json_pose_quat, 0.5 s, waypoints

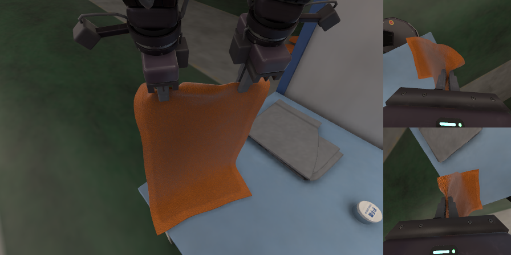R 464 -108 337, 25 5 -97, -95 -20 -26, 6. L 435 56 338, 24 6 -97, 95 18 25, 7. Base. Head 0 49. Camera 134 -1 577, 66 0 -75, 0 -100 0
{"right": {"position": [0.464, -0.108, 0.337], "rotation": [0.100, -0.771, 0.624, -0.083], "gripper": 0.006}, "left": {"position": [0.435, 0.056, 0.338], "rotation": [0.076, 0.631, 0.766, 0.100], "gripper": 0.007}, "base": [0.000, 0.000, 0.000], "head": [0.001, 0.851]}

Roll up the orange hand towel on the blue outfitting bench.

{"right": {"position": [0.461, -0.098, 0.378], "rotation": [0.110, -0.725, 0.672, -0.102], "gripper": 0.007}, "left": {"position": [0.454, 0.069, 0.379], "rotation": [0.098, 0.678, 0.720, 0.111], "gripper": 0.008}}
